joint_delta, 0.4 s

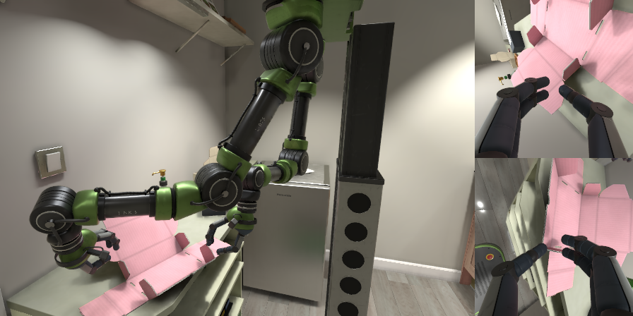R joints -74 6 94 5 -86 71, 284 244 92, 63 23 -74, 77 -11 62, 22, tips 0 -19 145, 12 20 146, -12 20 146. L joints 39 25 71 16 -98 -128, 524 420 131, 8 -81 -58, 12 58 -80, 14, tips 0 16 145, 12 -15 147, -12 -15 146. Torso joints 756. Base. Camera -12 924 540, 31 -92 -23, -95 -31 0

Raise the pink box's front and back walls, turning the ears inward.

R443583297359638675504t500498501i500501500m500502500 L499501500499499501501t500500500i500500500m500500500 B500500500
